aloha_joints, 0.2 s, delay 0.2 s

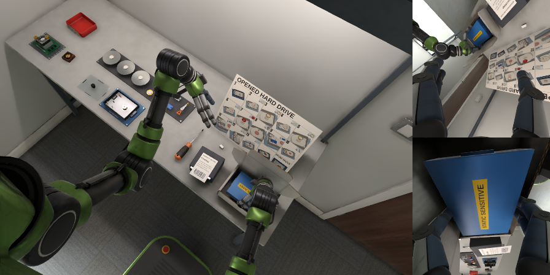R joints -16 7 83 0 -49 -160, 557 -54 927, -2 21 -98, -100 -2 1, 105, tips 0 -58 146, 12 64 147, -12 63 147. L joints 14 27 100 19 -103 -132, 612 221 1218, -3 -69 -72, 72 49 -50, 126, tips 0 76 145, 12 -74 147, -12 -74 147. Torso joints 813. Base. Camera 205 -35 2034, 35 23 -91, 62 -78 5
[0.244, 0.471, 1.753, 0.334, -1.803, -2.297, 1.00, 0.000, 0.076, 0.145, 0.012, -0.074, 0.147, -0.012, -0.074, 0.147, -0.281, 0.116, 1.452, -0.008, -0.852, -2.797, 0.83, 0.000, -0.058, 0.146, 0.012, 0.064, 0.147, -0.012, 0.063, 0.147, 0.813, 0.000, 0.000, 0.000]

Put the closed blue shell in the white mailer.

[0.245, 0.470, 1.754, 0.335, -1.803, -2.297, 1.00, 0.000, 0.076, 0.146, 0.012, -0.074, 0.147, -0.012, -0.074, 0.147, -0.280, 0.134, 1.320, -0.009, -0.737, -2.797, 0.72, 0.000, -0.024, 0.145, 0.012, 0.034, 0.149, -0.012, 0.033, 0.149, 0.813, 0.000, 0.000, 0.000]
